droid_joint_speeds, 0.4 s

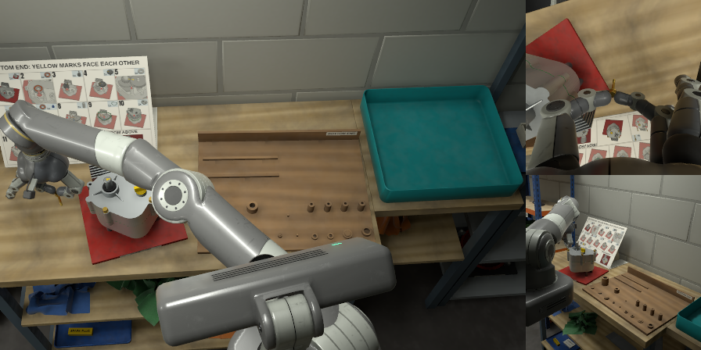R joints -30 81 58 30 -88 99 -43, 634 522 131, 1 0 -100, 38 92 0, 4, tips 0 -16 158, 30 107 170, 0 11 161, -30 106 170. Torso joints 867. Base. Camera -229 240 1441, 52 -15 -84, -21 -98 4

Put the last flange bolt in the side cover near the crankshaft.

[0.12, -0.22, 0.10, 0.16, -0.15, 0.28, -1.22, 1.00, 0.000, 0.003, -0.004, 0.000, -0.016, 0.008, 0.000, -0.007, -0.004, 0.000, -0.016, 0.008, -0.001, 0.000, 0.000, 0.000]
